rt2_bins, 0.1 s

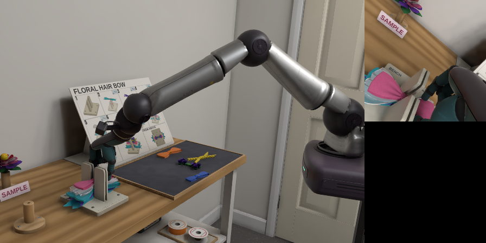R 706 269 71, 0 0 -100, 95 -32 0, 16, tips 15 25 124, 15 67 125, 7 45 63, -10 43 56, -22 42 51. Base. Camera 246 1155 489, 25 -94 -25, -96 -27 5

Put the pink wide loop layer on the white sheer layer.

0 128 128 128 128 128 128 215 127 118 130 128 138 130 128 128 128 128 128 128 128 128 128 128 128 128
